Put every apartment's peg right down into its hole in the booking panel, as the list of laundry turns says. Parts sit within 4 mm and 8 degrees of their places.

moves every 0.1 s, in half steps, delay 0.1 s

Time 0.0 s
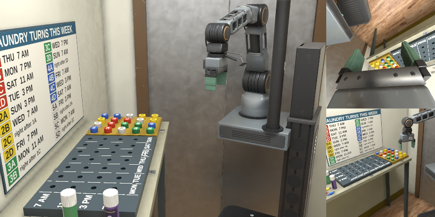C517 R548575550500600500451500413094e598512617

hold
B500500502
B500500507
B500500515
B500500523
B500500530
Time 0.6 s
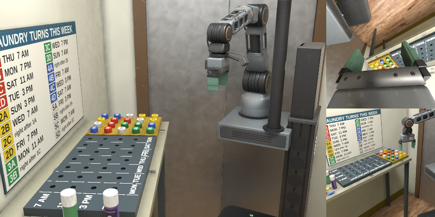C517 R551575548500600500453500412094e598512616

B500500537
B500500543
R502500498 B500500548
B500500554
B500500559
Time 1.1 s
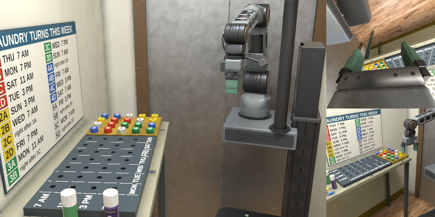C517 R564575537500600500468500405094e600512613

B500500564
B500500569
B500500573
B500500576
B500500579
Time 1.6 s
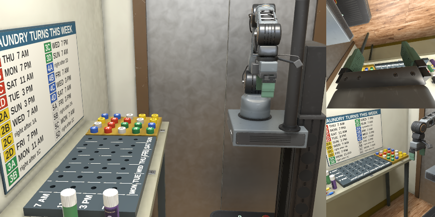C517 R589575525500600500493500400094e604512607

B500500581
B500500582
B500500584
B500500584
B500500584
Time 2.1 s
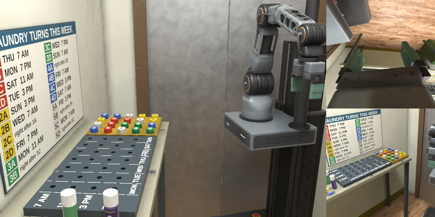C517 R622575519500600500524500403094e611512602

B500500582
B500500580
B500500578
B500500574
B500500572
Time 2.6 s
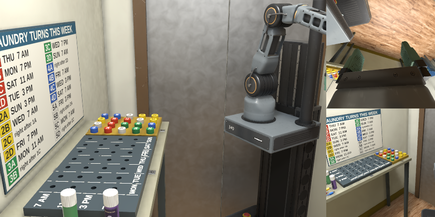C517 R655575524500600500552500415094e619512600

B500500567
B500500562
B500500556
B500500551
B500500545
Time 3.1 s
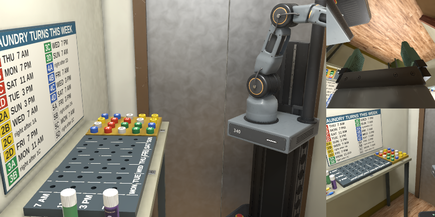C517 R679575534500600500571500430094e626512599

B500500540
B500500533
B500500525
B500500518
R498500498 B500500511
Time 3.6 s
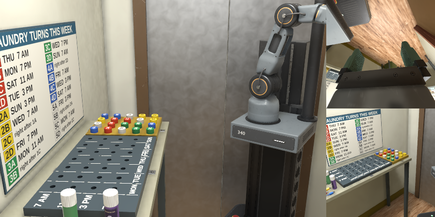C517 R690575542500600500579500439094e630512600

hold
B506500501
B515500500
B526500500
B537500499
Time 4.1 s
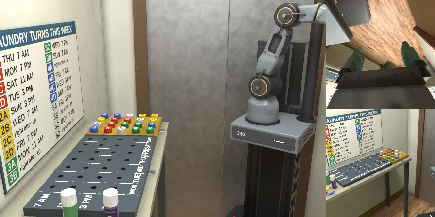C517 R689575540500600500581500441094e628512598

B546500499
B553500500
B559500500
B563500500
B565500500
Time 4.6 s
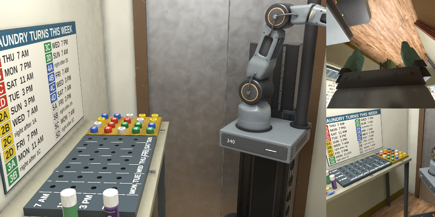C517 R672575517500600500581500441094e613512577

B565500500
B565500500
B561500500
B555500500
B548500501
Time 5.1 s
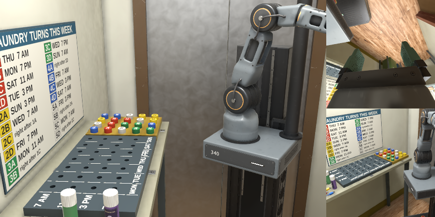C517 R651575488500600500581500441094e592512548

B540500501
B530500500
B520500500
B509500500
B503500496
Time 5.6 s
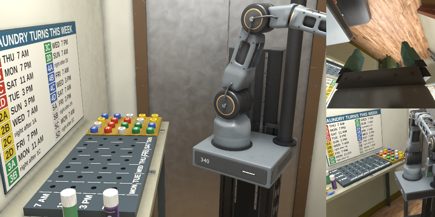C517 R642575475500600500581500441094e581512532

B502500487
B505500475
R496500498 B507500463
B509500453
B511499445
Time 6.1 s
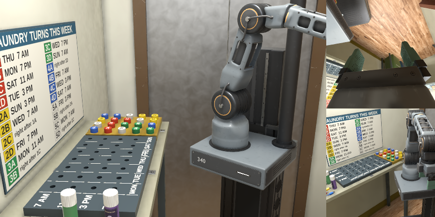C517 R632575467500600500576500434094e577512530

R498500498 B513499439
B514499433
B515499428
B516499423
R497498499 B516499422
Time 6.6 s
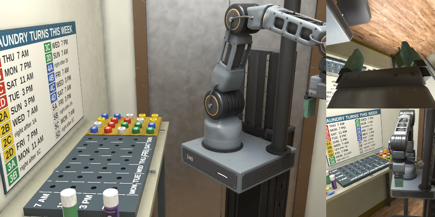C517 R603575450500600500557500418094e565512525

B516499422
B516499424
B516499426
B514499430
R501500502 B513499436
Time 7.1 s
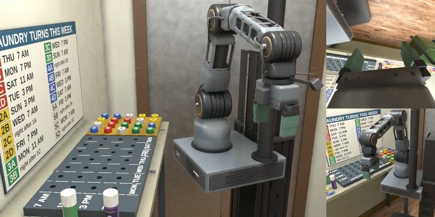C517 R564575440500600500531500405094e550512522

B512499445
B510499454
B508499463
R503500500 B506499473
R503500500 B503500484
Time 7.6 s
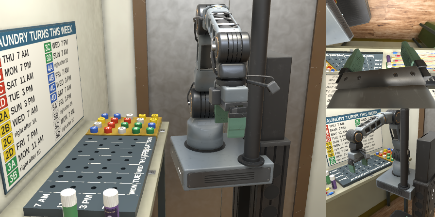C517 R538575440500600500512500401094e539512523

hold
hold
hold
hold
E497500
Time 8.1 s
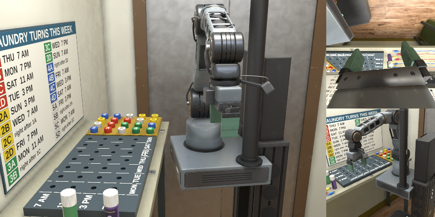C517 R536575440500600500511500401094e538512523

E482499
E454496
E420493
E390491
E368490
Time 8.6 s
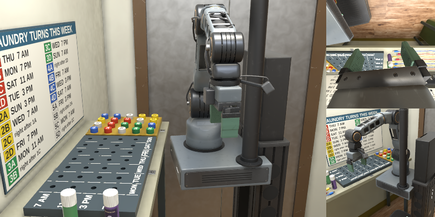C517 R536575440500600500511500401094e538512523

E359489
E362489
E378490
E405493
E440496
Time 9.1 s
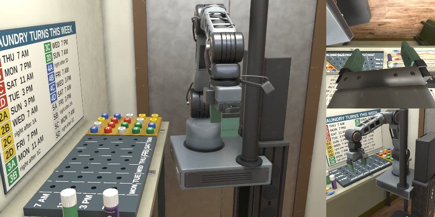C517 R536575440500600500511500401094e538512523

hold
hold
hold
hold
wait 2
R489500504500500500460
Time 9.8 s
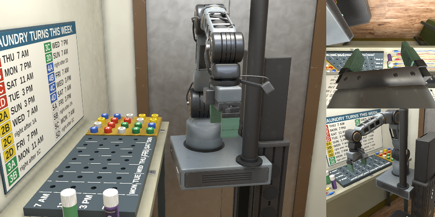C517 R536575440500600500511500401094e538512523

R475500508500500500460
R456500515500502500460
R440502523
R422504532500502500500
R411504541500504500460
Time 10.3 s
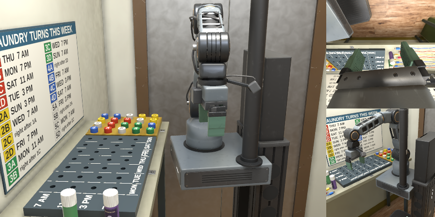C517 R529575442500600500510500400092e536511526

R407506549500504500467
R411506554
R414508559501502502500
R417508562501504502500
R421510567
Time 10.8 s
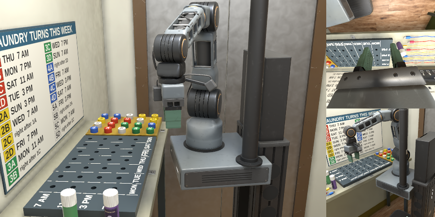C517 R503577457501600500507500400045e534510534

R425510572501502502500
R429512577501504502500
R434514579
R440514583501502502500
R444514588501502502500
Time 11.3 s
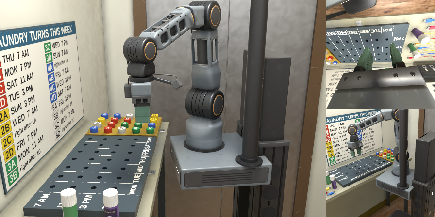C517 R483580477500600500504500400045e535509541

R451516590501504502500
R456518592
R462520596502502499500
R469522598502504499500
R476522599
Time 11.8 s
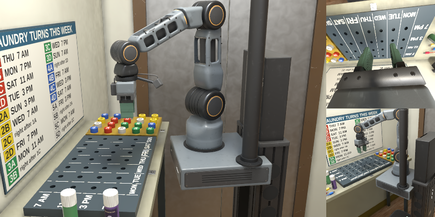C517 R471585502501600500502500400045e539509545

R482524602501502502500
R487526599501504502500
R494528599
R502530600503502501500
R507532600503502501500
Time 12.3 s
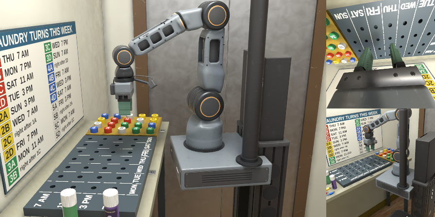C517 R467592529500600499498499400045e543509545

R514534597502504499500
R520538595
R526540593503502501500
R529542592503502501500
R534546588502504499500
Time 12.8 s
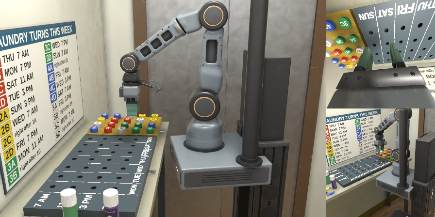C517 R471602556500600499496499400045e544509543

R538550582
R539552573502502499500
R537550561503502501500
R528546545503502501500
R521538531502502499500
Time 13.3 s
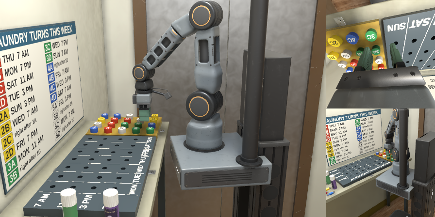C517 R481615576500600499493499400045e537509545

R509526518
R505516509
R503508503
R500502500
hold
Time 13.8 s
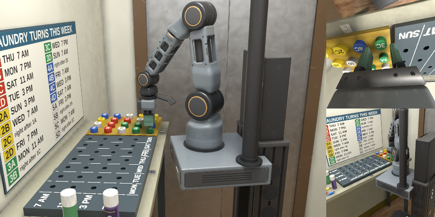C517 R485621581500600500492500400045e532509548

hold
hold
R500514500
R502530499
R502538499
R500536500500500500478
